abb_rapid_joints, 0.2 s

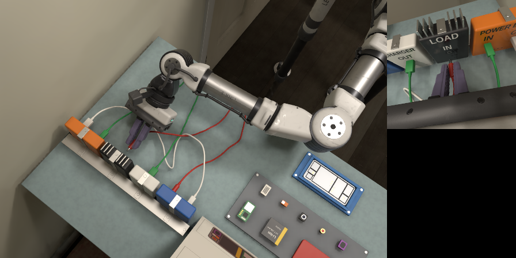R joints 2 80 87 91 150 87 -83, 781 -438 53, 76 -13 -63, -17 -99 0, 9. Torso joints 606. Camera 997 -216 944, -33 -11 -94, -45 89 5
MoveAbsJ [2.0,80.3,86.5,91.2,149.8,86.8,-82.6], vmax, fine, tool0;
g_MoveTo 9.4;
Set_torso [606.0];

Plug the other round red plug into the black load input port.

MoveAbsJ [2.4,80.4,86.4,89.5,149.7,85.6,-81.9], vmax, fine, tool0;
g_MoveTo 0.3;
